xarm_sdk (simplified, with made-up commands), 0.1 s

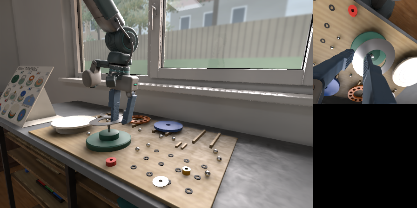R 471 -126 96, 0 10 -99, 7 99 10, 29. Camera 14 -411 251, 94 30 -19, 31 -95 3
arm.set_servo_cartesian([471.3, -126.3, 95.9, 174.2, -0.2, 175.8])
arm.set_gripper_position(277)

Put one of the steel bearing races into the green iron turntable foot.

arm.set_servo_cartesian([470.2, -126.7, 90.7, 175.2, -0.3, 175.8])
arm.set_gripper_position(188)
